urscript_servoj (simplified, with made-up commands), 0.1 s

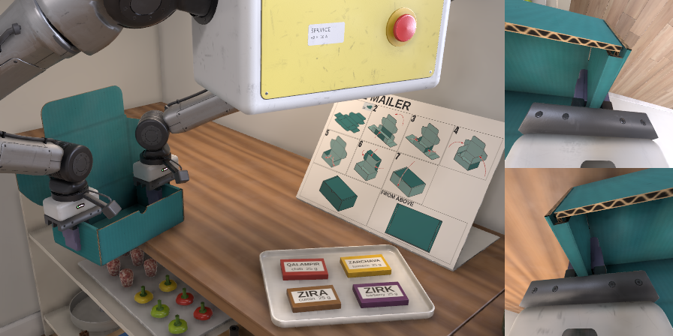R joints 55 -7 -97 51 62 -67 40, 480 103 830, 0 0 -100, -45 89 0, 9. L joints 34 53 -76 101 50 -66 79, 378 304 831, 0 0 -100, -45 89 0, 9. Torso joints 501. Base. Camera -639 409 1402, 83 -40 -39, -44 -90 0
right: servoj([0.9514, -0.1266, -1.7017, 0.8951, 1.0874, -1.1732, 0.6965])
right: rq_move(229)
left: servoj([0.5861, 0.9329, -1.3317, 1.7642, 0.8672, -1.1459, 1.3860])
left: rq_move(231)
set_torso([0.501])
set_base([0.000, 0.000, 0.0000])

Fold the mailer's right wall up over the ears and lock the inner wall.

right: servoj([0.9482, -0.1218, -1.6991, 0.8990, 1.0847, -1.1732, 0.7199])
right: rq_move(234)
left: servoj([0.5940, 0.9232, -1.3326, 1.7511, 0.8788, -1.1445, 1.3626])
left: rq_move(255)
set_base([0.000, 0.000, 0.0001])
